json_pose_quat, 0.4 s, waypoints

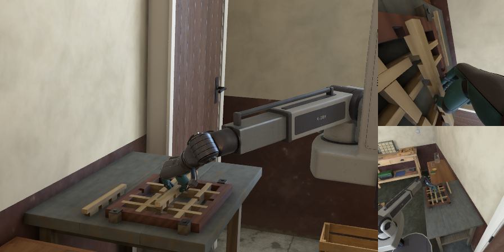R 499 462 58, 4 -60 -80, 100 6 1, 13, tips 15 32 122, 23 61 122, 7 60 123, -8 29 63, -17 31 56. Base. Camera -90 1949 614, 34 -91 -22, -93 -36 3
{"arm": {"position": [0.499, 0.462, 0.058], "rotation": [0.235, 0.652, 0.688, -0.215], "gripper": 0.013, "thumb": [0.015, 0.032, 0.122], "index": [0.023, 0.061, 0.122], "middle": [0.007, 0.060, 0.123], "ring": [-0.008, 0.029, 0.063], "little": [-0.017, 0.031, 0.056]}, "base": [0.000, 0.000, 0.000]}

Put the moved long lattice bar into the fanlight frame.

{"arm": {"position": [0.500, 0.462, 0.045], "rotation": [0.236, 0.650, 0.690, -0.214], "gripper": 0.000, "thumb": [0.015, 0.048, 0.116], "index": [0.022, 0.054, 0.121], "middle": [0.006, 0.050, 0.118], "ring": [-0.008, 0.029, 0.062], "little": [-0.016, 0.031, 0.057]}}
